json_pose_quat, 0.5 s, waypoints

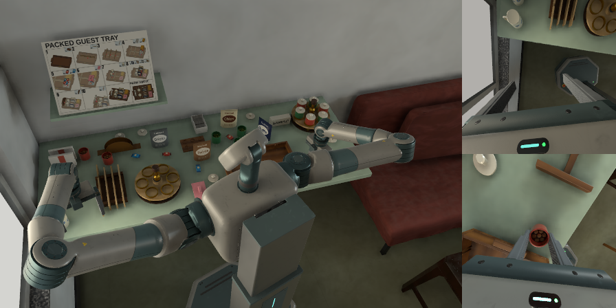R 255 -559 35, 0 0 -100, -100 -1 0, 48. L 345 493 290, 0 0 -100, 0 -100 0, 128. Base. Camera -576 509 1558, 54 -38 -75, -54 -84 4
{"right": {"position": [0.255, -0.559, 0.035], "rotation": [0.002, -0.710, 0.705, 0.000], "gripper": 0.048}, "left": {"position": [0.345, 0.493, 0.290], "rotation": [0.000, 1.000, 0.000, -0.001], "gripper": 0.128}, "base": [0.000, 0.000, 0.000]}

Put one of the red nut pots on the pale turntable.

{"right": {"position": [0.279, -0.519, 0.120], "rotation": [0.003, -0.707, 0.708, -0.001], "gripper": 0.040}, "left": {"position": [0.344, 0.494, 0.290], "rotation": [0.001, 1.000, 0.000, 0.000]}}
